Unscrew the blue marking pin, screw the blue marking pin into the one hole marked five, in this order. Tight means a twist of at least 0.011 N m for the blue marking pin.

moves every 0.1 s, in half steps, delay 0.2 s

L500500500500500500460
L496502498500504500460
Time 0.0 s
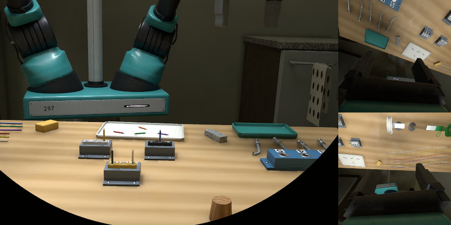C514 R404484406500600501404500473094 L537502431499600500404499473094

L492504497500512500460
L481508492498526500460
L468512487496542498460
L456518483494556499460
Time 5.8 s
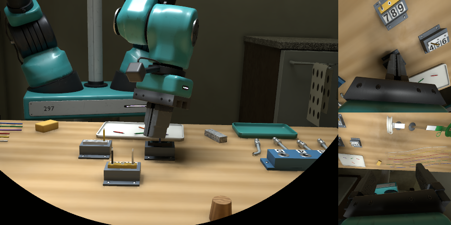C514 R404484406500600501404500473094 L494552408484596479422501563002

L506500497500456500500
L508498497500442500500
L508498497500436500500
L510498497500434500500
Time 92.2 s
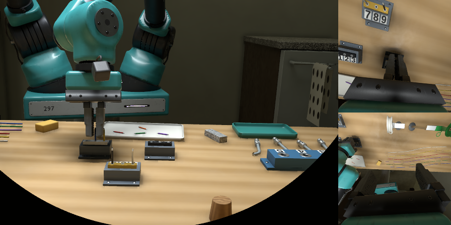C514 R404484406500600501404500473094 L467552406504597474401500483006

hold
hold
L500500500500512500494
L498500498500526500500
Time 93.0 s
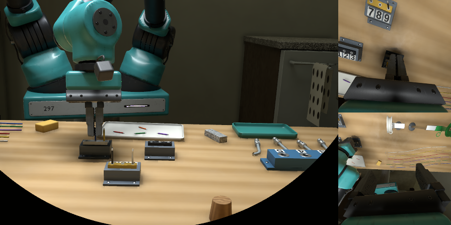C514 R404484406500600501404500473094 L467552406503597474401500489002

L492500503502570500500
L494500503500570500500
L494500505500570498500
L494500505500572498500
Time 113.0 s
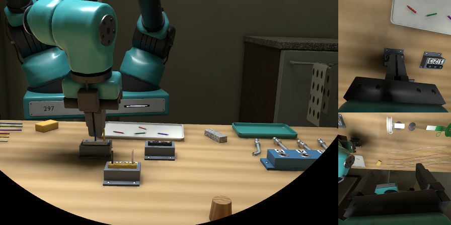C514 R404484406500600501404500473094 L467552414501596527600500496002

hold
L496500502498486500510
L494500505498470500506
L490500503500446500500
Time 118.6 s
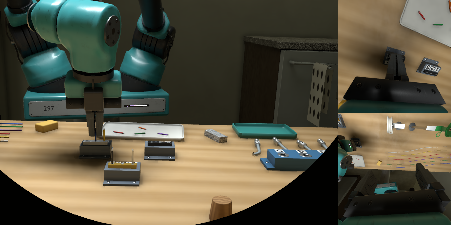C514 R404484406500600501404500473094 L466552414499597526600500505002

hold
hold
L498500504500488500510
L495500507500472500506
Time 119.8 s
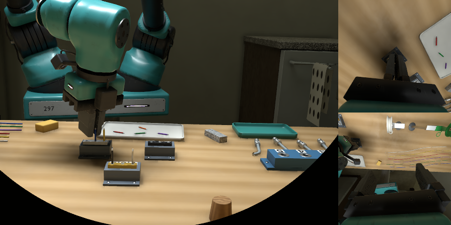C514 R404484406500600501404500473094 L463552413480597516561499579006

L499500488498414500500
L501500488500414500500
L501500488500414500500
L503500488498414500500
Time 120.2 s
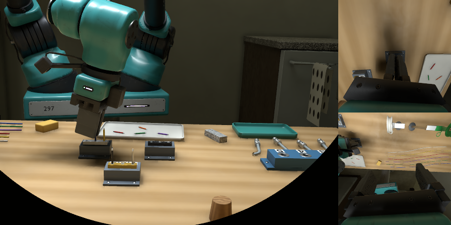C514 R404484406500600501404500473094 L462552410475597500501500600006

L503498488498418500500
L505500489500424500500
L505500491500428500500
L507500491500430500500
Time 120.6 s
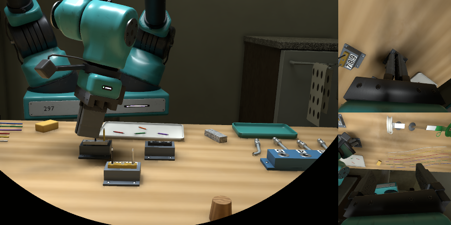C514 R404484406500600501404500473094 L463552407479597485441500581006

L509500493498430500500
L512500495498430500500
L512500499500430500500
L510500501500430500500
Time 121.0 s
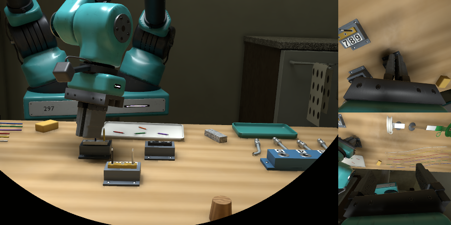C514 R404484406500600501404500473094 L465552406490597477408500539006

L510500503498430500500
L508500503498436500500
L506500503500452500500
L504500504500470500500
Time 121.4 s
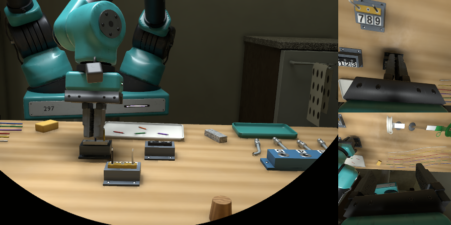C514 R404484406500600501404500473094 L467552406503597475401500488006

L502500502500486500500
hold
hold
L498500498500512500494
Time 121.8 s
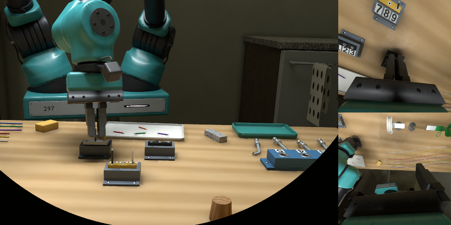C514 R404484406500600501404500473094 L468552406508597476405500469006

L496500498500526500500
L494500499500546500500
L492500501500564500500
L492500501502572500500
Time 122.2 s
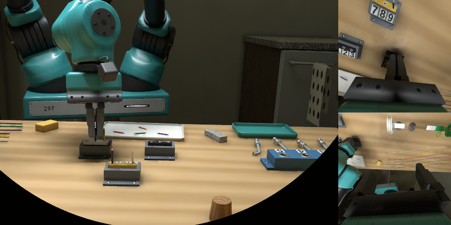C514 R404484406500600501404500473094 L467552406504597475402500483002

L492500503502572500500
L492500505500570500500
L492500505500570498500
L495500507502572498500
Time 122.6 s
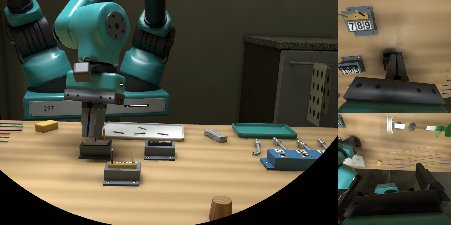C514 R404484406500600501404500473094 L465552406491597476406499535002

L495500507502572500500
L495500509500574500500
L497500508500576498500
L497500510502582498500
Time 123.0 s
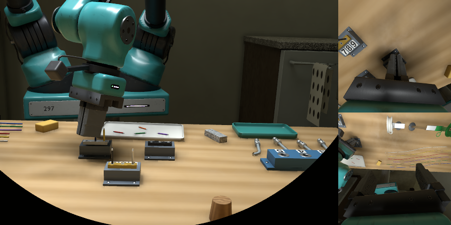C514 R404484406500600500404500473094 L464552408481597483433500574002

L497500510502584500500
L499500512500584500500
L501500512500584500500
L501500512500582500500
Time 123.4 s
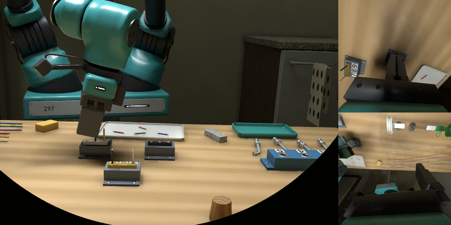C514 R404484406500600500404500473094 L463552410475597497487500599002

L503500510502568500500
L503500506502546500500
L500500504500524500500
hold
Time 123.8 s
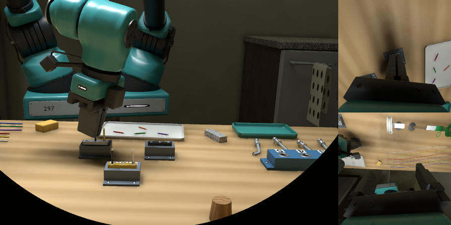C514 R404484406500600501404500473094 L463552412477597511544500590002

L500500502500502500500
hold
hold
L500500502502506500500
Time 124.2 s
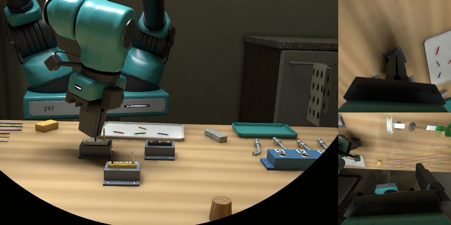C514 R404484406500600501404500473094 L463552412479597513554501584002

L500500504502516500500
L503500506500534500500
L505500508500556500500
L507500507502570500500
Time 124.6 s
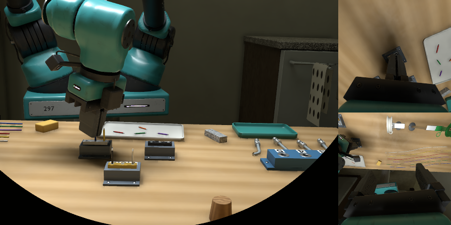C514 R404484406500600501404500473094 L464552413480597515562500578002

L509500507502576500500
L509500505500574500500
L511500505500572498500
L508500503502560498500
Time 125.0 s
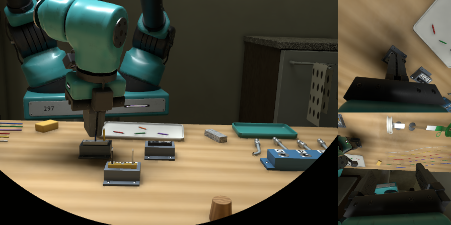C514 R404484406500600501404500473094 L465552414490597523593500537002

L506500501502540500500
L504500502500522500500
L502500502500510500500
hold
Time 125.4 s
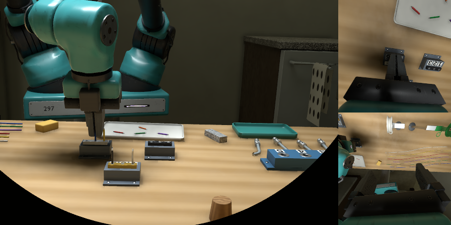C514 R404484406500600501404500473094 L467552414500597525600500498002

hold
L500500500500500500500
hold
hold
hold
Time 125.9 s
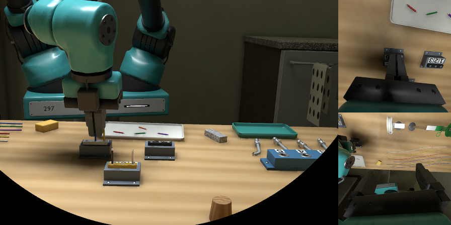C514 R404484406500600501404500473094 L467552414501597525600500495002

L500500500500500500510
L500500500500498500506
hold
L502496500
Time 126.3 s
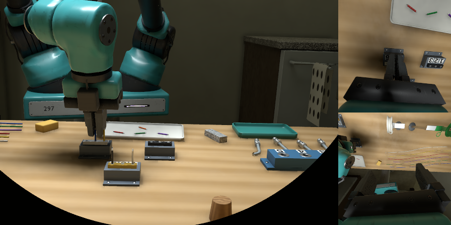C514 R404484406500600501404500473094 L467552414501597525600500495009

L500494500
L500490500
L500486500
L500480500
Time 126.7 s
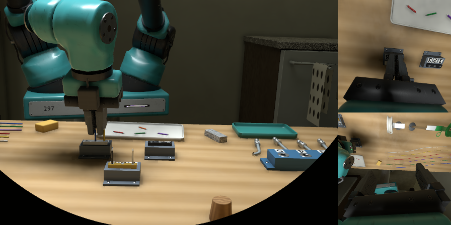C514 R404484406500600501404500473094 L467551414501597525600500496006

L500478500
L500484500
hold
hold
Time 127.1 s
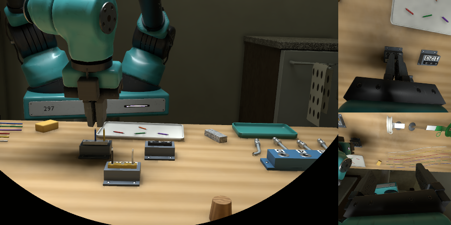C514 R404484406500600501404500473094 L467547414501597525600500496006

L500494500500500500540
L500482502500500500540
L498464502500500500540
L496450502500500500540
L492436505500500500540
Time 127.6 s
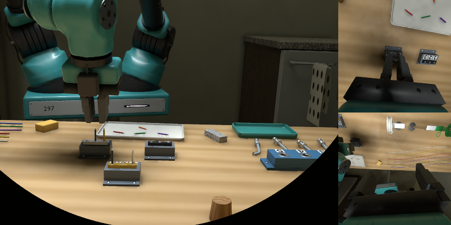C514 R404484406500600501404500473094 L467544415501597525600500496023

L489434509500500498540
L489450509500500500540
L493472507500500500539
L496488502
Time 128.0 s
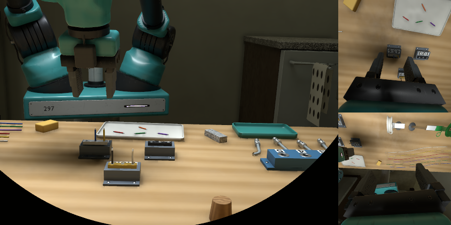C514 R404484406500600501404500473094 L465532416501597525600500496055

hold
L500500500
hold
hold
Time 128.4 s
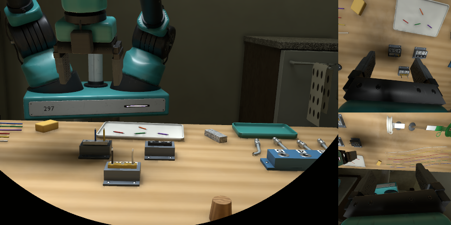C514 R404484406500600501404500473094 L464528416501597525600500496091

hold
hold
hold
hold
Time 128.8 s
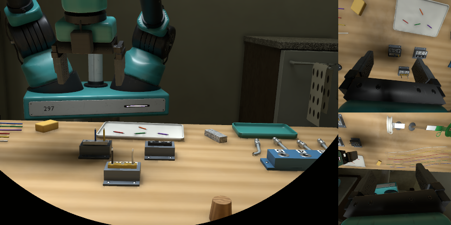C514 R404484406500600501404500473094 L464528417501597525600500496094

hold
hold
hold
hold
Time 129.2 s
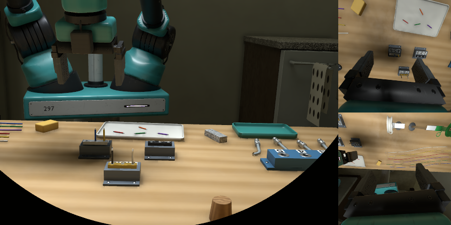C514 R404484406500600501404500473094 L464528417501597525600500496094

done
